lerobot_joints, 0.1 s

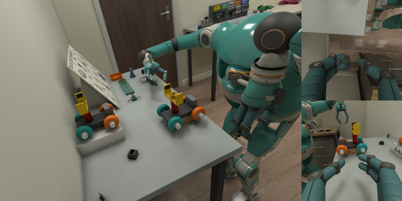R joints 19 76 4 114 144 -61 16, 400 -211 109, 6 96 -28, 100 -7 0, 30, tips 0 -24 145, 12 23 146, -12 23 147. L joints 91 95 -41 130 114 -100 63, 359 281 154, 0 0 -100, -100 -1 0, 30, tips 0 24 146, 12 -23 147, -12 -23 147. Torso joints 411. Base. Camera 679 493 489, -24 -80 -54, -91 38 -16
{"right_j1.pos": 19.5, "right_j2.pos": 76.0, "right_j3.pos": 3.9, "right_j4.pos": 114.4, "right_j5.pos": 143.6, "right_j6.pos": -61.4, "right_j7.pos": 16.2, "right_grip.pos": 24, "right_thumb_x.pos": 0.0, "right_thumb_y.pos": -24.1, "right_thumb_z.pos": 145.3, "right_index_x.pos": 11.5, "right_index_y.pos": 23.4, "right_index_z.pos": 146.1, "right_middle_x.pos": -11.5, "right_middle_y.pos": 23.1, "right_middle_z.pos": 146.7, "left_j1.pos": 91.0, "left_j2.pos": 95.0, "left_j3.pos": -40.8, "left_j4.pos": 129.8, "left_j5.pos": 113.6, "left_j6.pos": -100.4, "left_j7.pos": 63.1, "left_grip.pos": 24, "left_thumb_x.pos": 0.0, "left_thumb_y.pos": 24.1, "left_thumb_z.pos": 145.7, "left_index_x.pos": 11.5, "left_index_y.pos": -23.4, "left_index_z.pos": 146.9, "left_middle_x.pos": -11.5, "left_middle_y.pos": -23.2, "left_middle_z.pos": 146.8, "t1.pos": 411.1, "forward.pos": 0.0, "left.pos": 0.0, "turn_left.pos": 0.0}

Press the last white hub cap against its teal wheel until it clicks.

{"right_j1.pos": 19.2, "right_j2.pos": 75.3, "right_j3.pos": 4.3, "right_j4.pos": 114.0, "right_j5.pos": 143.3, "right_j6.pos": -62.3, "right_j7.pos": 16.3, "right_grip.pos": 24, "right_thumb_x.pos": 0.0, "right_thumb_y.pos": -24.1, "right_thumb_z.pos": 145.2, "right_index_x.pos": 11.5, "right_index_y.pos": 23.5, "right_index_z.pos": 146.1, "right_middle_x.pos": -11.5, "right_middle_y.pos": 23.0, "right_middle_z.pos": 146.8, "left_j1.pos": 90.7, "left_j2.pos": 94.8, "left_j3.pos": -41.0, "left_j4.pos": 129.8, "left_j5.pos": 113.4, "left_j6.pos": -100.2, "left_j7.pos": 63.1, "left_grip.pos": 24, "left_thumb_x.pos": 0.0, "left_thumb_y.pos": 24.2, "left_thumb_z.pos": 145.7, "left_index_x.pos": 11.5, "left_index_y.pos": -23.3, "left_index_z.pos": 147.0, "left_middle_x.pos": -11.5, "left_middle_y.pos": -23.1, "left_middle_z.pos": 146.9, "t1.pos": 412.4, "forward.pos": 0.0, "left.pos": 0.1, "turn_left.pos": 0.0}
